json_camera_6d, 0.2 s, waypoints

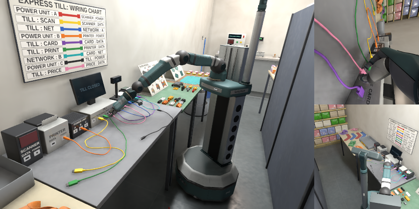R -282 66 1197, -61 63 48, -41 28 -87, 8, tips 15 25 125, 17 51 126, 6 45 62. Base. Camera 1343, 5 -93 -36
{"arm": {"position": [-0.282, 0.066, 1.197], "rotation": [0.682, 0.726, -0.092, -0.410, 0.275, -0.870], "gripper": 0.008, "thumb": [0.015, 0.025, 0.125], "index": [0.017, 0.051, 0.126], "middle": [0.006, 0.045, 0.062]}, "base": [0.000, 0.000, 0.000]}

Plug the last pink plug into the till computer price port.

{"arm": {"position": [-0.283, 0.069, 1.199], "rotation": [0.680, 0.727, -0.092, -0.411, 0.275, -0.869], "gripper": 0.000, "thumb": [0.018, 0.040, 0.122], "index": [0.019, 0.040, 0.122], "middle": [0.006, 0.045, 0.062]}, "base": [0.000, 0.000, 0.001]}
